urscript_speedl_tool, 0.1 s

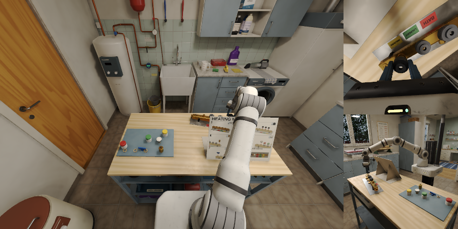R 482 634 688, 0 100 1, -76 0 66, 38. Base. Head 0 42. Camera 753, 0 67 74, 100 0 0

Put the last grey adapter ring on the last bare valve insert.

speedl(in_tool([-0.003, 0.007, 0.055, 0.00, 0.00, 0.00]), a=5)
rq_move(254)
set_base([0.000, 0.000, 0.00])
set_head([0.00, 0.00])
